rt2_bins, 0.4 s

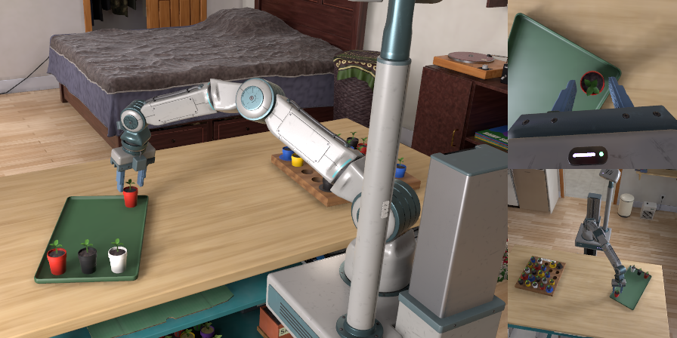R 694 366 71, 25 6 -97, 21 -98 -1, 52. Base. Camera -780 771 779, 81 -44 -40, -46 -89 3

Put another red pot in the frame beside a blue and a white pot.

0 127 128 111 128 128 128 134 128 128 128
